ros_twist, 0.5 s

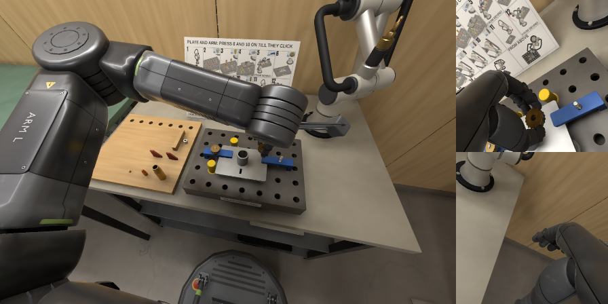R 349 -423 241, 0 0 -100, 99 -17 0, 96, tips 15 -12 123, 21 106 124, 4 106 125, -13 107 122, -28 104 102. L 442 -12 141, -1 1 -100, -100 -9 1, 21, tips 14 -28 124, 24 -63 126, 5 -64 125, -10 -43 55, -22 -42 50. Base. Head 12 44. Camera 153 15 494, 58 15 -80, 20 -98 -4

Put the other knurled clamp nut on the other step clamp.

right_twist: {linear: {x: -0.001, y: 0.001, z: 0.000}, angular: {x: 0.00, y: 0.00, z: 0.00}}
right_gripper: {position: 0.096}
right_thumb: {thumb_x: 0.000, thumb_y: 0.000, thumb_z: 0.000}
right_index: {index_x: 0.000, index_y: 0.000, index_z: 0.000}
right_middle: {middle_x: 0.000, middle_y: 0.000, middle_z: 0.000}
right_ring: {ring_x: 0.000, ring_y: 0.000, ring_z: 0.000}
right_little: {little_x: 0.000, little_y: 0.000, little_z: 0.000}
left_twist: {linear: {x: 0.015, y: -0.092, z: -0.036}, angular: {x: 0.00, y: 0.00, z: 0.47}}
left_gripper: {position: 0.006}
left_thumb: {thumb_x: 0.000, thumb_y: 0.000, thumb_z: 0.000}
left_index: {index_x: 0.000, index_y: 0.000, index_z: 0.000}
left_middle: {middle_x: 0.000, middle_y: 0.000, middle_z: 0.000}
left_ring: {ring_x: 0.000, ring_y: 0.000, ring_z: 0.000}
left_little: {little_x: 0.000, little_y: 0.000, little_z: 0.000}
cmd_vel: {linear: {x: 0.000, y: 0.000}, angular: {z: 0.000}}
head: {pan: 0.00, tilt: 0.00}
